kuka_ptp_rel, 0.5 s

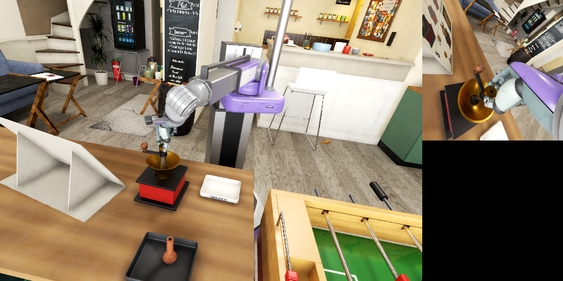R joints 33 92 242 -31 -113 121, 555 -445 209, 0 0 -100, -95 -32 0, 22, tips 15 29 121, 23 66 123, 6 66 123, -8 28 64, -17 31 57. Torso joints 710. Base. Camera 1230 -431 612, -85 19 -48, 16 98 10

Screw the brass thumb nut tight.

PTP_REL {A1 -0.97, A2 0.19, A3 -36.4, A4 -4.05, A5 10.41, A6 -16.19}
GRIP(25.1)
SET_thumb({thumb_x -1.3, thumb_y -16.9, thumb_z 5.1})
SET_index({index_x 1.1, index_y 8.6, index_z 1.7})
SET_middle({middle_x 0.1, middle_y 9.8, middle_z 3.1})
SET_ring({ring_x 0.3, ring_y -0.1, ring_z 0.7})
